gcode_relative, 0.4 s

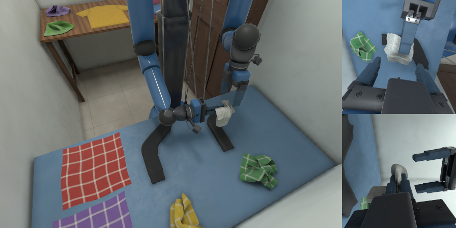R 387 -5 909, 16 99 2, -22 2 97, 12. L 390 26 963, 19 -4 -98, -97 15 -20, 85. Base. Camera 718 -380 1444, -55 25 -79, 39 92 2

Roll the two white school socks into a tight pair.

T1 G91 G1 X0.0 Y0.0 Z0.0 A0.0 B0.0 C0.0 S6.3
T2 G91 G1 X2.4 Y-3.1 Z-7.4 A0.5 B0.5 C-0.5 S87.7
